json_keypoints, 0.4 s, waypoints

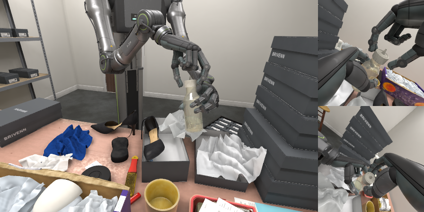R 771 -172 306, 34 -5 -94, 82 50 27, 49, tips 18 22 148, 29 89 149, 8 89 149, -12 48 79, -26 46 71. L 798 -188 227, 13 -92 -36, -94 1 -34, 43, tips 18 -26 147, 28 -83 149, 7 -91 148, -12 -51 66, -26 -50 60. Camera 1150 -556 449, -75 52 -41, 55 83 4
{"right": {"points": [730.5, -166.6, 418.7, 742.9, -189.3, 296.6, 799.5, -154.7, 315.3], "thumb": [18.2, 22.2, 148.0], "index": [28.6, 89.1, 149.1], "middle": [7.7, 88.6, 148.7], "ring": [-11.7, 48.1, 78.7], "little": [-25.6, 45.9, 70.5]}, "left": {"points": [782.7, -77.5, 271.0, 768.0, -188.1, 216.7, 827.5, -188.4, 238.1], "thumb": [17.8, -25.9, 147.4], "index": [28.1, -83.5, 148.7], "middle": [7.0, -90.5, 148.0], "ring": [-12.3, -51.1, 66.4], "little": [-26.1, -49.6, 60.3]}}

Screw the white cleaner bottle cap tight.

{"right": {"points": [731.0, -169.0, 419.8, 765.1, -206.8, 305.8, 776.7, -138.7, 307.6], "thumb": [18.2, 22.5, 148.0], "index": [28.6, 89.2, 149.1], "middle": [7.7, 88.2, 148.7], "ring": [-11.8, 48.0, 78.6], "little": [-25.4, 46.0, 70.6]}, "left": {"points": [782.7, -77.4, 271.3, 774.9, -188.0, 219.4, 820.4, -188.3, 235.8], "thumb": [20.4, -65.9, 134.5], "index": [25.7, -63.8, 143.7], "middle": [6.8, -69.1, 141.7], "ring": [-12.6, -51.4, 66.3], "little": [-25.6, -49.5, 60.1]}}
